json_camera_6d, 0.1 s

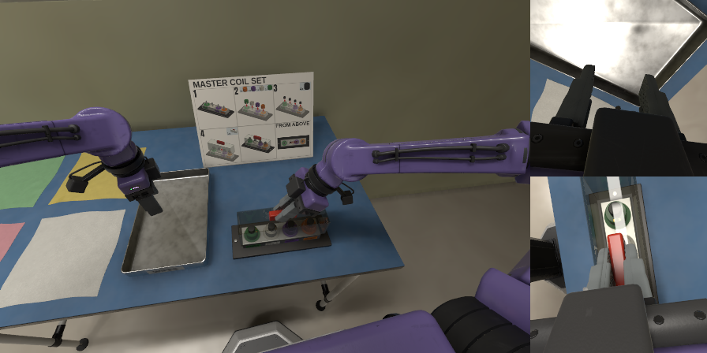R 40 90 535, -56 59 58, -14 -76 64, 16. L -273 58 527, 0 64 77, 46 68 -57, 51. Base. Head -12 50. Camera 604, 0 -64 -77
{"right": {"position": [0.040, 0.090, 0.535], "rotation": [-0.819, -0.271, -0.505, -0.141, -0.759, 0.636], "gripper": 0.016}, "left": {"position": [-0.273, 0.058, 0.527], "rotation": [0.889, -0.349, 0.295, 0.457, 0.681, -0.572], "gripper": 0.051}, "base": [0.000, 0.000, 0.000], "head": [-0.211, 0.874]}

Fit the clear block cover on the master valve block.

{"right": {"position": [0.039, 0.094, 0.540], "rotation": [-0.819, -0.271, -0.505, -0.141, -0.759, 0.636], "gripper": 0.008}, "left": {"position": [-0.273, 0.058, 0.527], "rotation": [0.889, -0.350, 0.295, 0.458, 0.681, -0.572], "gripper": 0.051}, "base": [0.000, 0.000, 0.000], "head": [-0.211, 0.873]}
